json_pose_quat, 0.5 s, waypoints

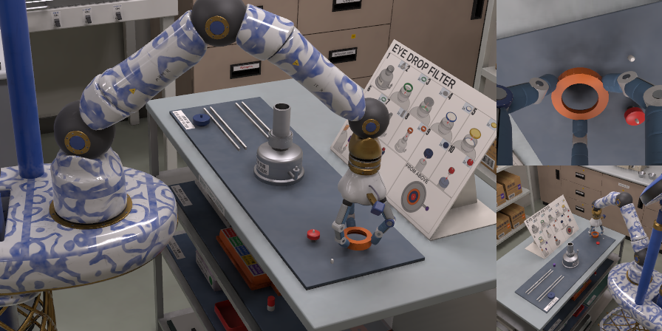R 568 -119 45, 1 -1 -100, -88 48 -1, 53, tips 0 -33 146, 30 17 146, -31 19 146. Base. Camera 103 -1398 949, 16 86 -49, 98 -17 2
{"arm": {"position": [0.568, -0.119, 0.045], "rotation": [0.002, -0.509, 0.861, -0.004], "gripper": 0.053, "thumb": [0.000, -0.033, 0.146], "index": [0.030, 0.017, 0.146], "middle": [-0.031, 0.019, 0.146]}, "base": [0.000, 0.000, 0.000]}

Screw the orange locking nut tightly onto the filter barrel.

{"arm": {"position": [0.548, -0.047, 0.108], "rotation": [0.000, -0.634, 0.773, -0.003], "gripper": 0.038, "thumb": [0.000, -0.012, 0.138], "index": [0.004, 0.002, 0.134], "middle": [-0.003, 0.002, 0.134]}}
